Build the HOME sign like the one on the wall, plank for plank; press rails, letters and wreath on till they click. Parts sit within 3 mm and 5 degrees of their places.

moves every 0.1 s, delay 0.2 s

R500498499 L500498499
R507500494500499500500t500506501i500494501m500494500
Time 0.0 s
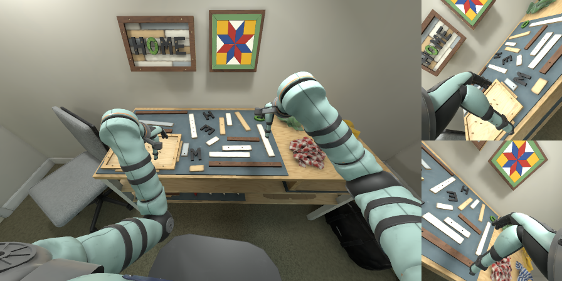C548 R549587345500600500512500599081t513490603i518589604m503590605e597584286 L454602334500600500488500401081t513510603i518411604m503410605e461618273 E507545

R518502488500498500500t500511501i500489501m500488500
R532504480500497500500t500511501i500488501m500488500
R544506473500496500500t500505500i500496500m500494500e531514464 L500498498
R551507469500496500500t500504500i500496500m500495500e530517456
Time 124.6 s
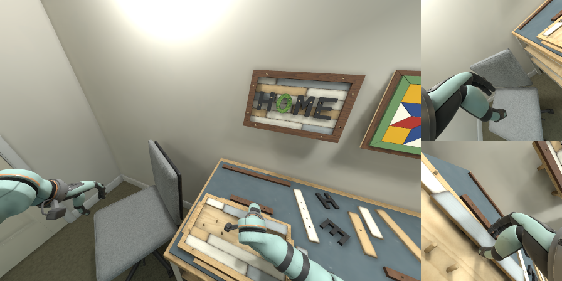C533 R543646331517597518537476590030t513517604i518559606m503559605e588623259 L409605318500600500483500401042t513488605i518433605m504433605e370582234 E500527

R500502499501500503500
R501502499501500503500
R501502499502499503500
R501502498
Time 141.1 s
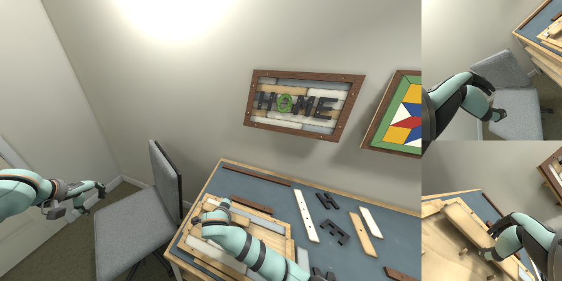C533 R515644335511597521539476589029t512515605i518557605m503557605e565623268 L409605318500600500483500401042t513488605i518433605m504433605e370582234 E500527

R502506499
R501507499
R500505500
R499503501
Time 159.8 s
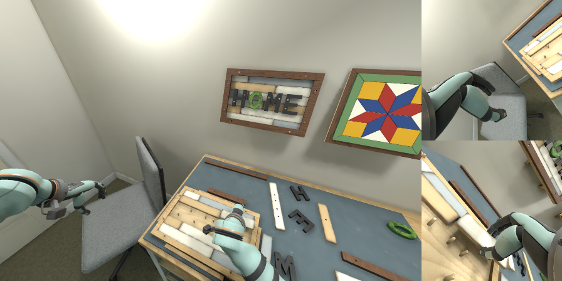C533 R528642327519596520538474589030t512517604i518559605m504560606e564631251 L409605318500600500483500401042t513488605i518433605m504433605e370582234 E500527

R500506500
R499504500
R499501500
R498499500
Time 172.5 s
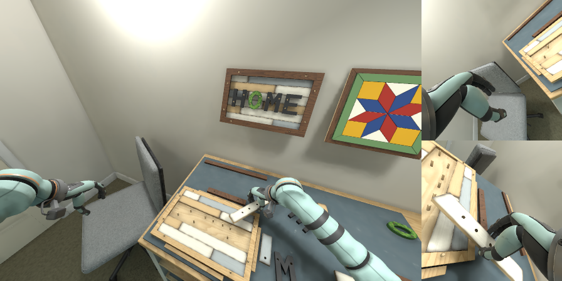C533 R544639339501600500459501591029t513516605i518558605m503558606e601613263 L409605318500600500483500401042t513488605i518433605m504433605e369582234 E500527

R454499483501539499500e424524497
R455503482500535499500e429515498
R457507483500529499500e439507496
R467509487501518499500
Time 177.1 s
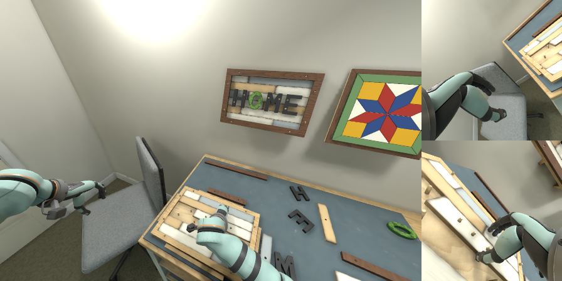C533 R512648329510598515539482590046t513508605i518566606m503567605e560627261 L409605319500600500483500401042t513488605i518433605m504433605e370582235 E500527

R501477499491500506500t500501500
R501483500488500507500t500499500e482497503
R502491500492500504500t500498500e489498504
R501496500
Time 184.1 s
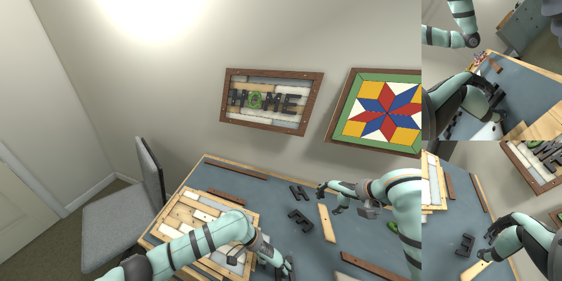C533 R593605319500600500483500599041t513512605i518566606m503567605e609614247 L550648290524597490412526539043t513489604i518433605m504433605e454616276 E500527

L507499517e510483516
L508498519e512482515
L508498519e513482514
L507497517e513482512
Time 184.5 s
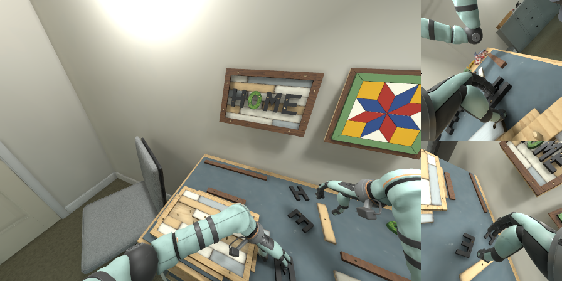C533 R593605319500600500483500599041t513512605i518566606m503567605e609614248 L553649296524597489412526539043t513489604i518433605m504433605e457611281 E500527

L503495509e506487509
L499492502501500501500e499490508
L494491507503500506500e500483513
L491491516505499512500e505475516
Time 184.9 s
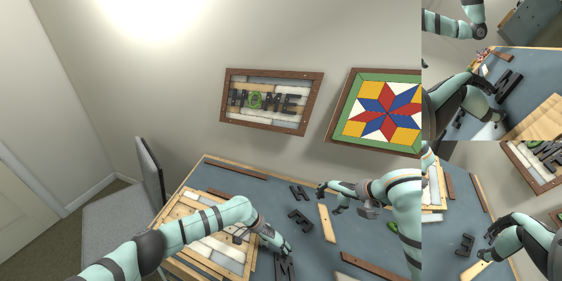C533 R593605319500600500483500599041t513512605i518566606m503567605e609614247 L555648302523597490412525539043t513489604i518433605m504433605e461604286 E500527

L491491520506498514500e510474514
L493492518506498513500e510475512
L495495510e506483508
L497497502501500502500e503494502
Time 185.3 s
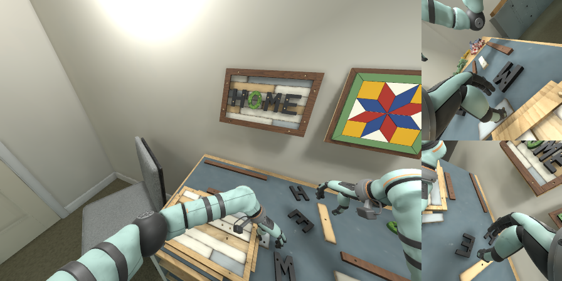C533 R593605319500600500483500599041t513512605i518566606m503567605e609614247 L552645310506600497408507539043t513489604i518433605m504433605e462595292 E500527

hold
hold
hold
hold
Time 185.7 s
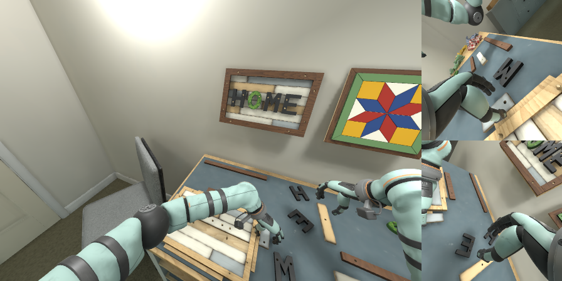C533 R593605319500600500483500599041t513512605i518566606m503567605e609614247 L551644311502600499408502539043t513489604i518433605m504433605e464591294 E500527

L504500502
L508503505501501500500
L508506504e518494496
L505507503500501500500e515495497
L501507501e510498497
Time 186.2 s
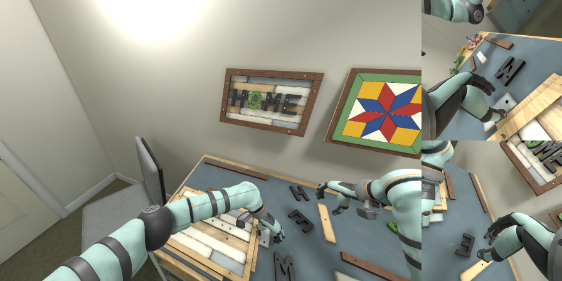C533 R593605319500600500483500599041t513512605i518566606m503567605e609614247 L553646313502600499408502539043t513489604i518433605m504433605e467590293 E500527

L500505499e505499498
L501502498e506497498
L505499496e508496497
L510499494e513493495
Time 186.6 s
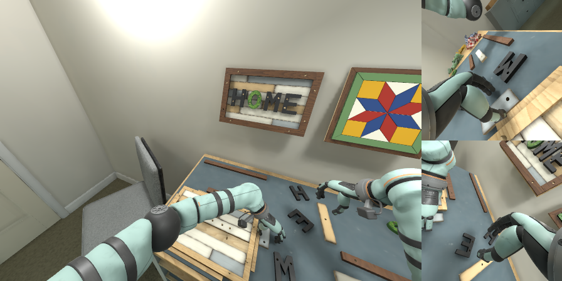C533 R593605318500600500483500599041t513512605i518566606m503567605e609614247 L555649314502600499408502540043t513489604i518433605m504433605e471588292 E500527

L512498493t500498500e515493495
L507496495e509494498
L500492498t500497500e500493503
L492487502t500499500e490490510
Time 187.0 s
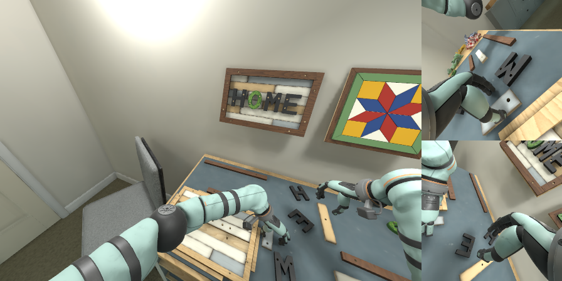C533 R593605319500600500483500599041t513512605i518566606m503567605e609614247 L559649312502600499408502540044t513490604i518433605m504433605e476586291 E500527

L487485504e485488513
L490490502t500501500e491492508
Le498497501
hold
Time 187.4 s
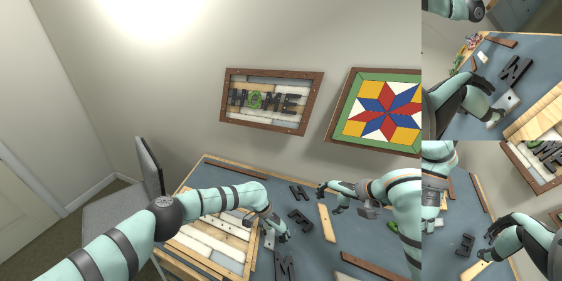C533 R593605318500600500483500599041t513512605i518566606m503567605e609614247 L557645313502600499408502540041t513487604i518433605m504433605e472581295 E500527

L499498498
hold
hold
L498501495501501500500
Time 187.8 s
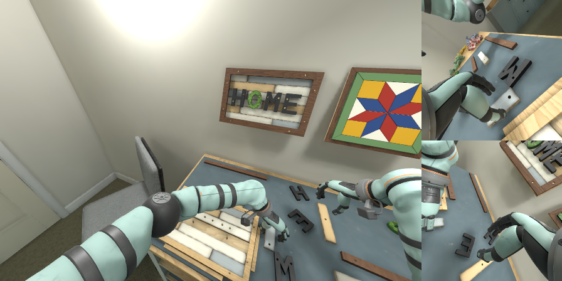C533 R593605318499600500483500599041t513512605i518566606m503567605e609614247 L556644313502600499408502540042t513488604i518433605m504433605e471581295 E500527

L497504491
L496506491500501500500e498500500
L497506493e501499499
L498506496e503503497
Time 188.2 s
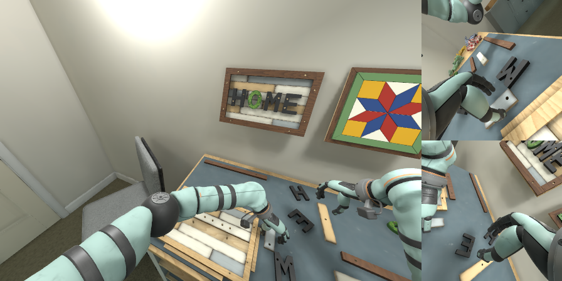C533 R593605318500600500483500599041t513512605i518566606m503567605e609614247 L556645311502600500409502541042t513488604i518433605m504433605e470581296 E500527

L499507498e504506496
L499506499
L499504499
hold
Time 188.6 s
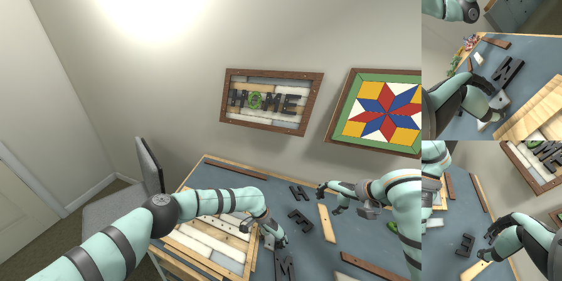C533 R593605319499600500483500599041t513512605i518566606m503567605e609614247 L555649310502600499409502541042t513488604i518433605m504433605e471582295 E500527

hold
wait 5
Lt500495500i500504500m500505500
hold
L498499499i500504500m500505500
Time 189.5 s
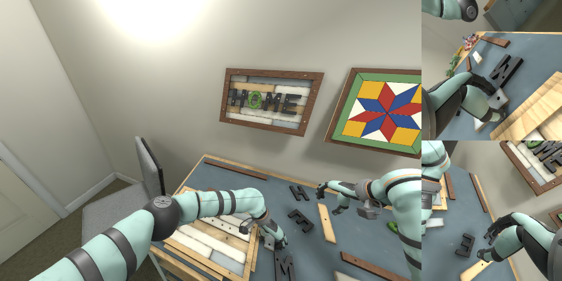C533 R593605319500600500483500599041t513512605i518566606m503567605e609614247 L555651310502600499409502541042t513488604i518433605m504433605e471583295 E500527

Lt500496500i500504500m500505500
Li500504500m500505500
Lt500501500m500499500
Lt500499500i500500501m500501500
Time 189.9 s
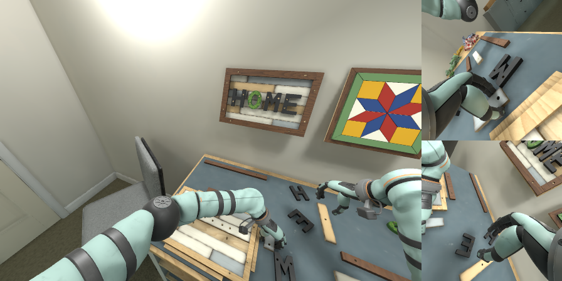C533 R593605319500600500483500599041t513512605i518566606m503567605e609614247 L555651310502600499409502541033t513484604i517438605m504439605e471583295 E500527

Lt500493499i500502500m500502499
Lt501487498i500506499m500505499
Lt501486498i500508498
Li500509498m500506499
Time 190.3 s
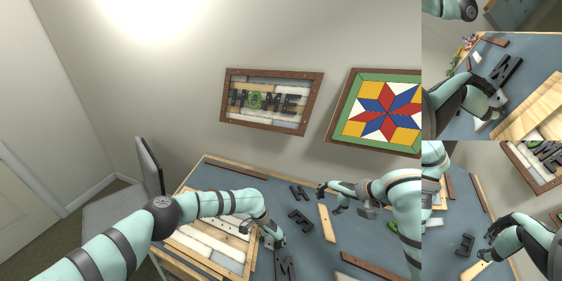C533 R593605319500600500483500599041t513512605i518566606m503567605e609614247 L555651310502600499409502541032t513484604i517439606m504439605e471583295 E500527

Lt501487497m500507498
hold
Lm500506498
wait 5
Lt500486497
hold
hold
hold
hold
L499488498
L499479498
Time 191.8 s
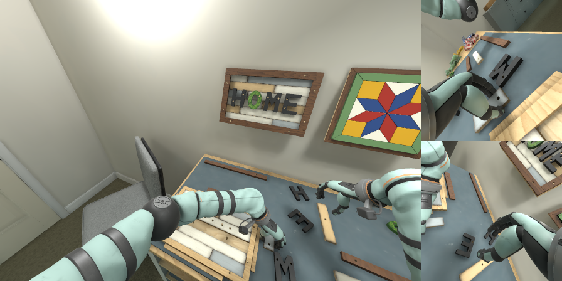C533 R593605319500600500483500599041t513512605i518566606m503567605e609614247 L555651310502600499409502541029t513482604i518440605m503440605e471583295 E500527

L499477499
L499480499
L499488499
hold
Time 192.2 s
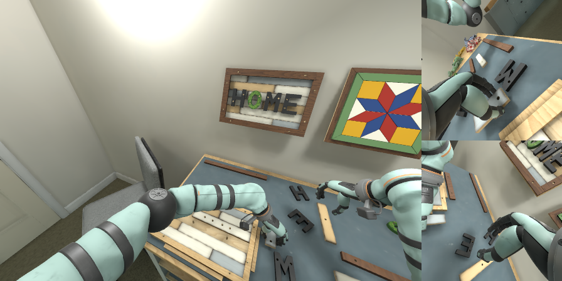C533 R593605319500600500483500599041t513512605i518566606m503567605e609614247 L555643310502600500409502541029t513482604i518440605m503440605e469579297 E500527

L499498499
hold
L498497499
L490492502500495500500
L481487506501489500500e475482513
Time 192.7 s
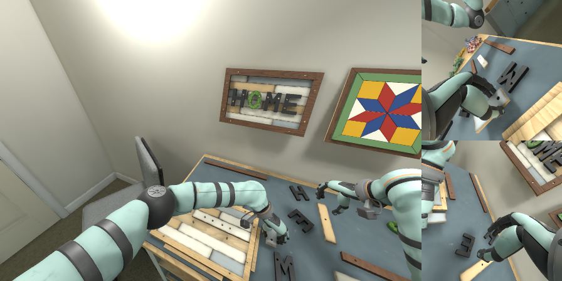C533 R593605319499600500483500599041t513512605i518566606m503567605e609614247 L555641310502600499409502541029t513482604i518440605m503440605e468577298 E500527

L472489510501483499500e467476515
L464494513500478499500
L455497516500473500500
L449499519500469500500
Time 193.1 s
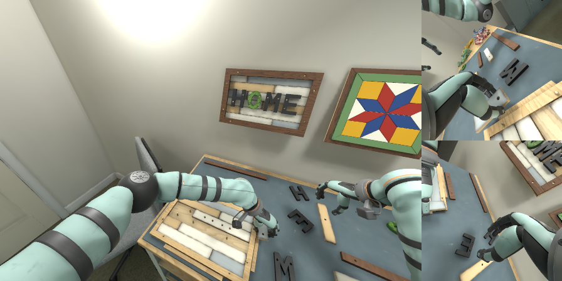C533 R593605319499600500483500599041t513512605i518566606m503567605e609614247 L545638314502600501402502522029t513482604i518440605m503440605e458570303 E500527

L450499518500469499500e469463503
L453498515499471499500e457497500
L452498516499469499500
L447498520501466499500
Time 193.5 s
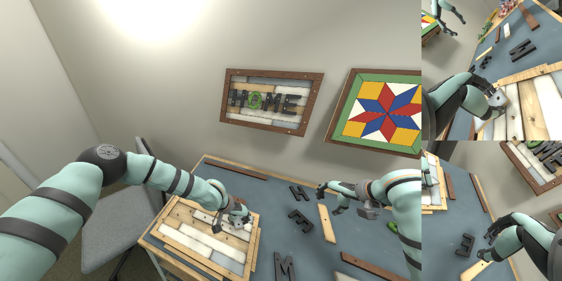C533 R593605319499600500483500599041t513512605i518566606m503567605e609614247 L524638322502600502403503477029t513482604i518440605m503440605e443554306 E500527

L443498522501464499500
L443499522500464499500
L446501521500467499500
L450504519501472499500e473508486
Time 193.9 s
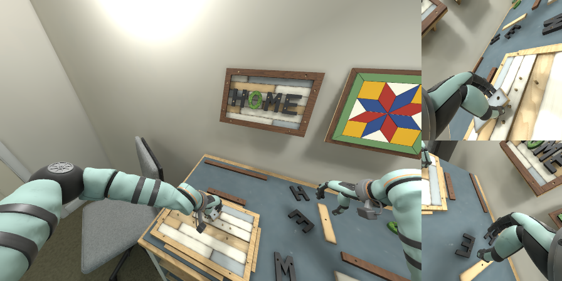C533 R594605319500600500483500599041t513512605i518566606m503567605e609614247 L501637331503600503428504431029t513482604i518440605m503440605e418563302 E500527

L459508516501480499500e481506489
L471510511500489500500
L483508506
L493503502
